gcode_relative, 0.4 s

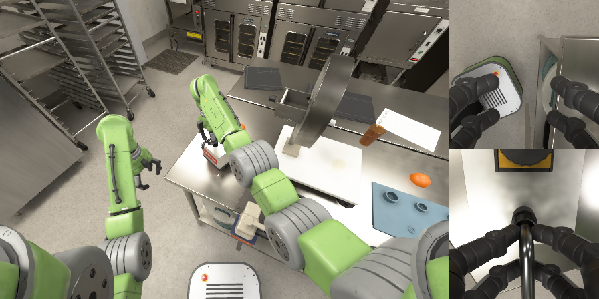R 613 53 169, -2 -3 -100, -71 -70 3, 7, tips 18 -10 146, 18 14 146, -18 6 146, -18 -6 146. L 429 283 172, 0 0 -100, 90 -43 0, 45, tips 18 31 147, 18 -30 146, -18 -31 147, -18 31 147. Base. Head 0 53. Camera 103 0 767, 61 -1 -80, -1 -100 0

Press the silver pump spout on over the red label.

T1 G91 G1 X0.8 Y0.3 Z14.4 A0.0 B0.0 C0.0 S0.0
T1 M100 (thumb) 0.0 0.9 -1.2
T1 M100 (index) 0.0 -1.9 -0.8
T1 M100 (middle) 0.0 -2.4 -1.6
T1 M100 (ring) 0.0 2.4 -1.6
T2 G91 G1 X1.4 Y0.2 Z-0.7 A0.0 B0.0 C0.0 S45.6
